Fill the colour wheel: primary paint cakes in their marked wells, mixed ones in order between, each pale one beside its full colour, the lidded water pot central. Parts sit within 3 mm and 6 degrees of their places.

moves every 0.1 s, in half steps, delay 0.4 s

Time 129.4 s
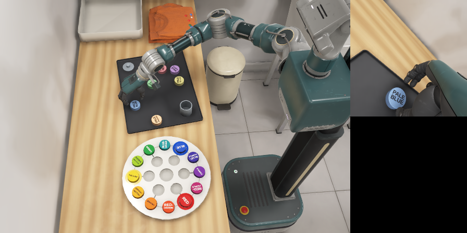C557 R451791464500600501404500471048t515515624i524578625m507579625r490540566l479539560e544734517

hold
hold
R501498498
hold
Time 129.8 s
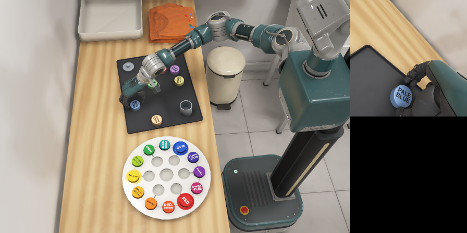C557 R451798464500600501404501471048t515515624i524578625m507579625r490540566l479539560e544737516

Rt500505500i500495500m500495500
R501500498500502500500
Rt500505500i500495500m500495500
R501502498t500501500i500495500m500495500
R504502498t500499500i499500500m500495500
R504504498t501503499i499499499m500499499
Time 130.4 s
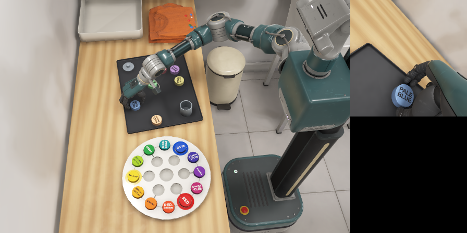C557 R451798464500600501404501471043t515517624i524576625m507576625r490540566l479539560e544737515

R504492498t501511498i499497499m500498499r500500498l500501498
R503474499t501515497i500494499m500497498r500500497l501500497e499484506
R507454488499498502500t501511499i500495500m500496499r500500497l501500497
R521446468499496502500i499494499r500500497l501500497
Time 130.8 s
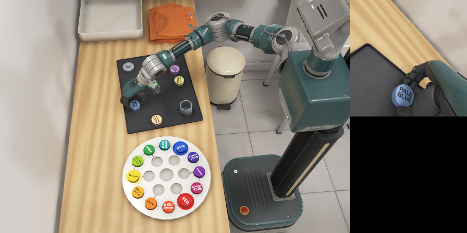C557 R451798463500600501404501472040t514517625i524573626m506571626r490540566l479539560e544737515

R537450443500494500500i499493499r500500497
R550456425500492500500m500495499r500500497l500500498
R556468410500490500500t501511498r500500497l500500498
R561476406500490500500t501512498i499493499l500500498
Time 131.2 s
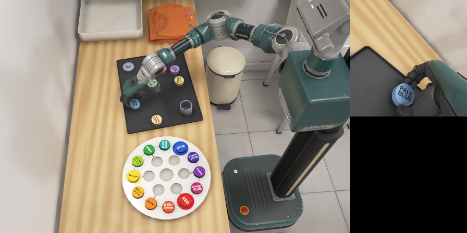C557 R452793462500600500404500471038t515520624i524574626m507572625r490540563l479539557e544734517

R562482404501490498500t501514497m499494498r500501497l500501498e481508480
R562486404500490500500i499492498
R559490405500490500500l500501499
R562494404500490500500r500501499l500501499
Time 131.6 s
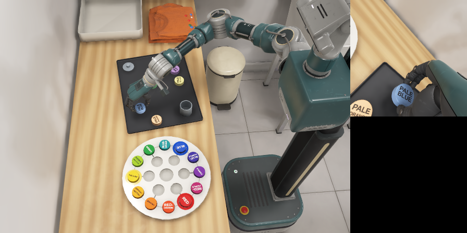C557 R462785447499600500406500466037t515520624i524573625m507572625r490540560l479539554e543735515

R562496404500490500500
R564500405498490499500
R561506406499490497500r499501499l500501499e474524448
R561512406501490498500e473524443
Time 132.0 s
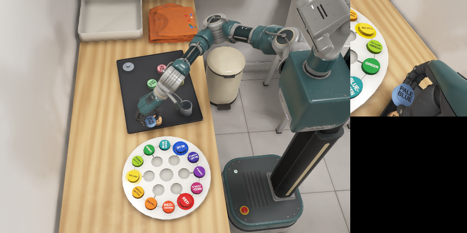C557 R473783428499600501408500460037t515520624i524573625m506572625r490541557l479540552e538738509

R554516414500490500500
R548524428500492500500
R533526450
R519526472500498500500
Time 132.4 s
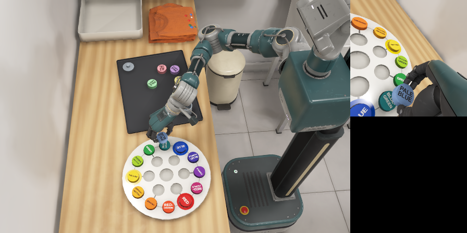C557 R485784409500600501411500453037t515520624i524573625m506571625r490542556l478542551e533743498

R509518489
hold
hold
hold
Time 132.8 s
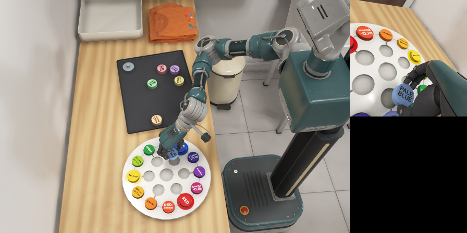C557 R494788397500600501414500450037t515520624i524573625m506571625r490542556l478542551e532749490

R503514499
R502528501
R503534502
R502526501
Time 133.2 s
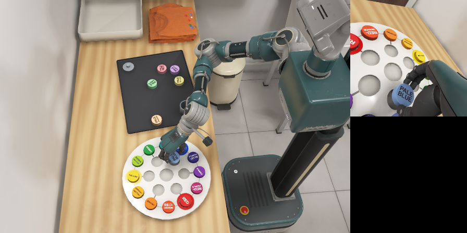C557 R494790396500600501414500449037t515520624i524573625m506571625r490542556l478542551e532749490

R503520499
R503514499
R504508498
hold
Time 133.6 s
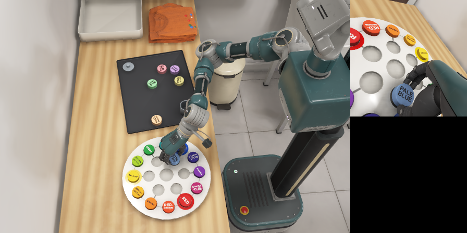C557 R494796396500600501414500449037t515520624i524573625m506571625r490542556l478542551e534752491

hold
R501500498
hold
Rt500514497i499492499m501495499r500501499
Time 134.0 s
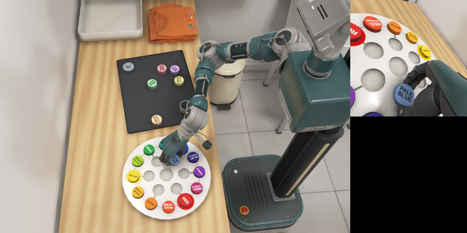C557 R494798396500600501414500449037t514520624i524573625m506571625r490542556l478542551e534752490

Rt500507499i500496500m500497500r500501500
Rt501500500i500499500m499500500r500499500
Rt501499500i500501500m499501500r500499500
Rt500499500i500502500m500502500
R503498499t500498500i500503500m500502500
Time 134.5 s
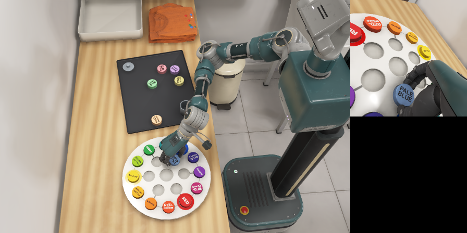C557 R494798396500600501414500449037t514520624i524573625m506572625r490543556l478542551e534752490

R503492499t500497500i500503500m500503500
R502478501t500496500i500504500m500504500
R500462504t500498500i500502500m500504500r500499504l500499501
R495454525500504500500m501503500l501498505e493472524
